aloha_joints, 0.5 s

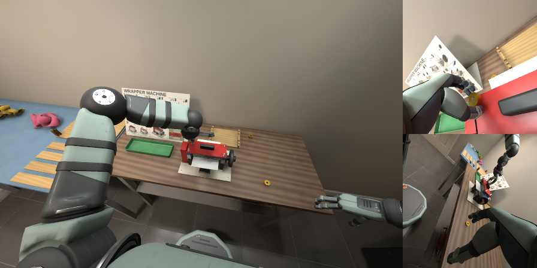R joints 117 105 81 117 84 -30 -136, 299 -393 188, 0 0 -100, 42 91 0, 79, tips 13 -7 104, 20 85 106, 5 85 105, -9 34 55. L joints 114 18 57 101 70 17 15, 544 140 152, -1 0 -100, -91 -41 2, 33, tips 13 -17 104, 20 -62 105, 5 -62 105, -8 -34 56. Torso joints 815. Base. Camera 131 12 686, 65 12 -75, 18 -98 0
[1.997, 0.313, 0.988, 1.764, 1.225, 0.296, 0.264, 0.40, 0.013, -0.017, 0.104, 0.020, -0.062, 0.105, 0.005, -0.062, 0.105, -0.008, -0.034, 0.056, 2.037, 1.840, 1.421, 2.037, 1.467, -0.529, -2.379, 0.98, 0.013, -0.007, 0.104, 0.020, 0.085, 0.106, 0.005, 0.085, 0.105, -0.009, 0.034, 0.055, 0.815, 0.000, 0.000, 0.000]

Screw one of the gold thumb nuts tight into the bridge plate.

[2.010, 0.366, 0.975, 1.808, 1.145, 0.330, 0.131, 0.23, 0.013, -0.021, 0.104, 0.020, -0.052, 0.105, 0.005, -0.053, 0.105, -0.008, -0.034, 0.056, 2.038, 1.841, 1.421, 2.040, 1.467, -0.528, -2.377, 0.98, 0.013, -0.007, 0.104, 0.020, 0.084, 0.105, 0.005, 0.085, 0.105, -0.009, 0.034, 0.055, 0.815, 0.000, 0.000, 0.000]
